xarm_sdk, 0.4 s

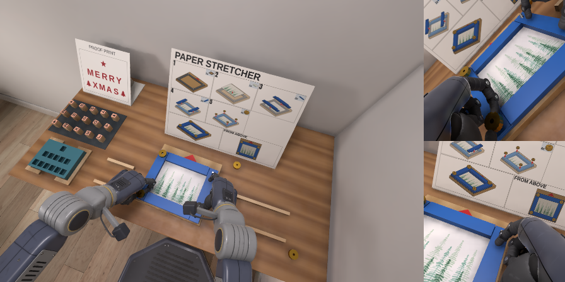R 406 -59 846, 1 43 -90, 100 -2 0, 46, tips 19 5 124, 15 90 123, 6 43 74, -10 40 66, -22 39 59. L 337 128 834, 0 0 -100, -97 25 0, 7, tips 8 -31 107, 26 -62 108, 7 -45 70, -10 -41 62, -22 -40 56. Base. Camera 261 -104 1470, 45 12 -88, 33 -94 4
right.set_servo_cartesian([406.2, -59.3, 845.6, -179.9, -25.4, 88.7])
right.set_gripper_position(409)
right.move_thumb(18.9, 5.4, 123.6)
right.move_index(15.2, 89.8, 123.3)
right.move_middle(6.4, 43.5, 74.4)
right.move_ring(-9.8, 40.1, 66.2)
right.move_little(-21.6, 39.0, 59.4)
left.set_servo_cartesian([337.1, 128.0, 833.8, 180.0, -0.1, -104.4])
left.set_gripper_position(64)
left.move_thumb(8.2, -31.2, 106.7)
left.move_index(25.8, -61.9, 108.2)
left.move_middle(6.6, -44.9, 69.5)
left.move_ring(-10.0, -41.3, 61.8)
left.move_little(-21.8, -40.5, 56.0)
base.move(0.0, 0.0, 0.0)

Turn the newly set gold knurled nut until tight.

right.set_servo_cartesian([403.4, -59.1, 838.1, -178.8, -25.1, 88.2])
right.set_gripper_position(380)
right.move_thumb(17.7, 7.5, 123.7)
right.move_index(13.8, 88.2, 123.5)
right.move_middle(6.4, 43.5, 74.6)
right.move_ring(-9.8, 40.1, 66.3)
right.move_little(-21.6, 38.8, 59.8)
left.set_servo_cartesian([337.9, 128.9, 833.2, 179.9, -0.1, -104.4])
left.set_gripper_position(91)
left.move_thumb(4.5, -28.6, 106.4)
left.move_index(30.6, -64.1, 107.8)
left.move_middle(6.6, -44.9, 68.7)
left.move_ring(-10.1, -41.2, 61.9)
left.move_little(-21.0, -40.6, 55.3)
base.move(0.1, 0.0, 0.0)
